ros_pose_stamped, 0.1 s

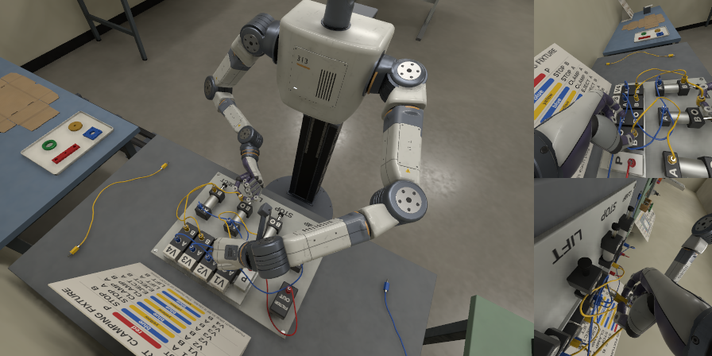R 446 -73 106, 96 -13 -26, 13 99 0, 3, tips 19 34 106, 19 58 107, 6 45 63, -11 43 56, -23 42 51. L 607 9 150, -31 -15 -94, -45 90 0, 21, tips 15 -22 124, 15 -72 125, 6 -43 74, -10 -40 67, -22 -39 60. Base. Camera 814 210 897, -51 -26 -82, -50 87 3
right_pose: {position: {x: 0.4460, y: -0.0734, z: 0.1058}, orientation: {x: 0.052, y: 0.792, z: -0.040, w: 0.606}}
right_gripper: {position: 0.0026}
right_thumb: {thumb_x: 0.0188, thumb_y: 0.0339, thumb_z: 0.1061}
right_index: {index_x: 0.0195, index_y: 0.0578, index_z: 0.1075}
right_middle: {middle_x: 0.0064, middle_y: 0.0451, middle_z: 0.0626}
right_ring: {ring_x: -0.0105, ring_y: 0.0428, ring_z: 0.0557}
right_little: {little_x: -0.0225, little_y: 0.0416, little_z: 0.0510}
left_pose: {position: {x: 0.6071, y: 0.0088, z: 0.1501}, orientation: {x: 0.226, y: -0.959, z: 0.039, w: 0.169}}
left_gripper: {position: 0.0209}
left_thumb: {thumb_x: 0.0151, thumb_y: -0.0217, thumb_z: 0.1240}
left_index: {index_x: 0.0153, index_y: -0.0717, index_z: 0.1254}
left_middle: {middle_x: 0.0060, middle_y: -0.0434, middle_z: 0.0745}
left_ring: {ring_x: -0.0101, ring_y: -0.0399, ring_z: 0.0665}
left_little: {little_x: -0.0215, little_y: -0.0393, little_z: 0.0597}
base: {forward: 0.0000, left: 0.0000, turn_left: 0.000}

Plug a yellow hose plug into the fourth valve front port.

right_pose: {position: {x: 0.4459, y: -0.0728, z: 0.1047}, orientation: {x: 0.051, y: 0.792, z: -0.040, w: 0.607}}
right_gripper: {position: 0.0000}
right_thumb: {thumb_x: 0.0203, thumb_y: 0.0447, thumb_z: 0.0997}
right_index: {index_x: 0.0207, index_y: 0.0474, index_z: 0.1012}
right_middle: {middle_x: 0.0065, middle_y: 0.0451, middle_z: 0.0627}
right_ring: {ring_x: -0.0099, ring_y: 0.0432, ring_z: 0.0560}
right_little: {little_x: -0.0221, little_y: 0.0415, little_z: 0.0512}
left_pose: {position: {x: 0.6072, y: 0.0086, z: 0.1500}, orientation: {x: 0.226, y: -0.959, z: 0.039, w: 0.169}}
left_gripper: {position: 0.0211}
left_thumb: {thumb_x: 0.0147, thumb_y: -0.0206, thumb_z: 0.1247}
left_index: {index_x: 0.0147, index_y: -0.0720, index_z: 0.1252}
left_middle: {middle_x: 0.0059, middle_y: -0.0434, middle_z: 0.0744}
left_ring: {ring_x: -0.0100, ring_y: -0.0400, ring_z: 0.0671}
left_little: {little_x: -0.0213, little_y: -0.0393, little_z: 0.0598}
base: {forward: 0.0000, left: 0.0001, turn_left: 0.000}
